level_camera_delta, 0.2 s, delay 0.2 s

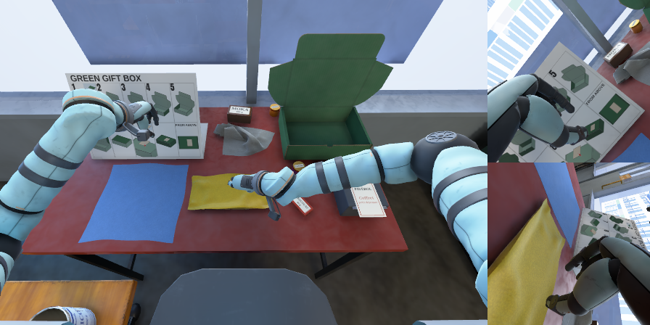R -7 594 340, -3 88 47, -98 -13 17, 27, tips 13 12 104, 12 67 105, 5 37 62. L -243 423 417, 3 98 17, -14 18 -97, 14, tips 12 -21 105, 13 -58 105, 6 -37 62. Base. Head 0 52. Camera 1463, 0 81 58, 100 0 0

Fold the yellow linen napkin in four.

R485508508503482487501t500500500i500500500m500499500 L487480519499502500499t500500500i500499500m500500500 B500500500
